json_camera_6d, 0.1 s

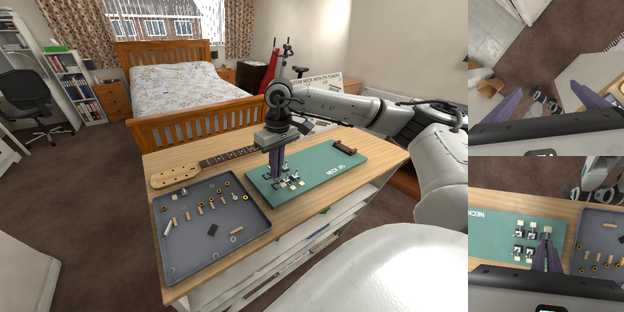R 139 56 541, 12 80 58, -88 36 -31, 6. L -470 176 205, 0 79 62, 17 -61 77, 128. Base. Camera 467, 0 -78 -62
{"right": {"position": [0.139, 0.056, 0.541], "rotation": [0.459, 0.476, -0.750, -0.880, 0.361, -0.308], "gripper": 0.006}, "left": {"position": [-0.470, 0.176, 0.205], "rotation": [-0.985, -0.102, 0.137, 0.171, -0.610, 0.774], "gripper": 0.128}, "base": [0.000, 0.000, 0.000]}

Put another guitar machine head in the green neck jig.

{"right": {"position": [0.148, 0.068, 0.551], "rotation": [0.465, 0.470, -0.750, -0.875, 0.372, -0.310], "gripper": 0.000}, "left": {"position": [-0.470, 0.176, 0.205], "rotation": [-0.985, -0.103, 0.136, 0.171, -0.609, 0.774], "gripper": 0.128}, "base": [0.000, 0.000, 0.000]}
